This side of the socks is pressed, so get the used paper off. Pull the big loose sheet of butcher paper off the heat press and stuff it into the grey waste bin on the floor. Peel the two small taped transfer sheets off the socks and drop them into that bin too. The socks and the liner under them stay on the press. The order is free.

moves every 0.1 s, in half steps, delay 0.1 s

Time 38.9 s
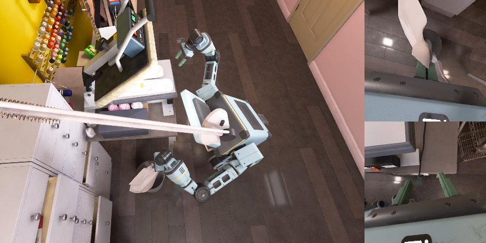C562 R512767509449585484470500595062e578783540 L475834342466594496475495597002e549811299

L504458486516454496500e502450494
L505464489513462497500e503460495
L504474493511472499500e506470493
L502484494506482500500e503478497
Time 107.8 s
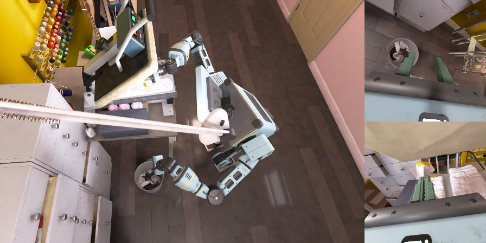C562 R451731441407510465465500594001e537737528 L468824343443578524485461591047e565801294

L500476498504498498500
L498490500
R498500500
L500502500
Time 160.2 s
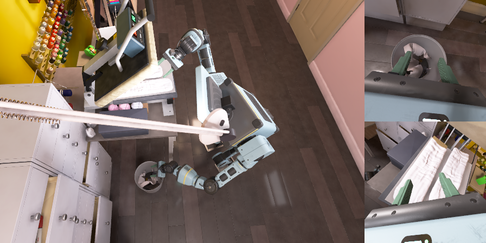C562 R485727450429562467434457561062e548733530 L467895349431572501502500600062e570831314

done
